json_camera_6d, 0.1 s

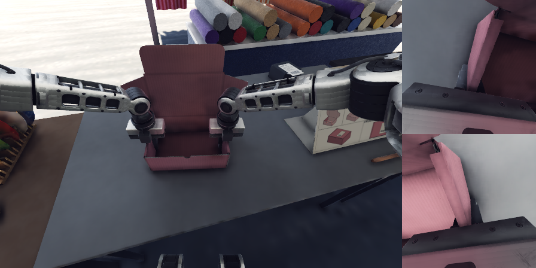R 83 41 614, 0 64 77, 100 -3 3, 9. L -177 45 599, 0 64 77, 100 -3 3, 9. Base. Head 0 50. Camera 517, 0 -64 -77
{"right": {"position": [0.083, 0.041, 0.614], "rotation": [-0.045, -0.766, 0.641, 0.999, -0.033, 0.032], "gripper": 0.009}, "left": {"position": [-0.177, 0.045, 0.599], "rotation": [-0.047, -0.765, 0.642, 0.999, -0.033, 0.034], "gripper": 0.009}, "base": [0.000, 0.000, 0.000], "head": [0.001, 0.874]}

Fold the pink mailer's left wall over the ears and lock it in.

{"right": {"position": [0.084, 0.042, 0.616], "rotation": [-0.046, -0.767, 0.640, 0.999, -0.032, 0.033], "gripper": 0.007}, "left": {"position": [-0.175, 0.054, 0.610], "rotation": [-0.047, -0.766, 0.642, 0.999, -0.032, 0.035], "gripper": 0.007}, "base": [0.000, 0.000, 0.000], "head": [0.001, 0.874]}
